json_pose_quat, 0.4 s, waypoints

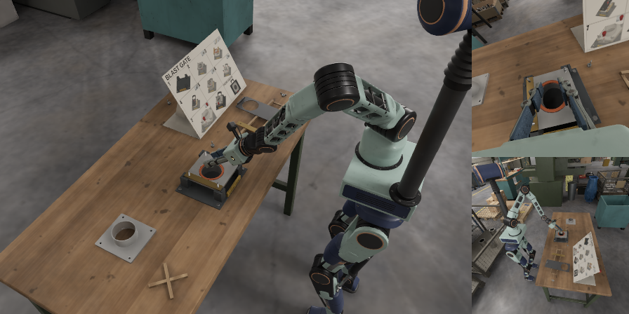R 552 186 111, 74 -2 -68, -2 -100 0, 38. Base. Camera 6 1011 1140, 33 -61 -72, -88 -47 -1
{"arm": {"position": [0.552, 0.186, 0.111], "rotation": [0.004, 0.915, -0.010, 0.403], "gripper": 0.038}, "base": [0.000, 0.000, 0.000]}

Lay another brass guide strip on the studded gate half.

{"arm": {"position": [0.560, 0.068, 0.103], "rotation": [0.009, 0.917, -0.027, 0.399], "gripper": 0.039}}
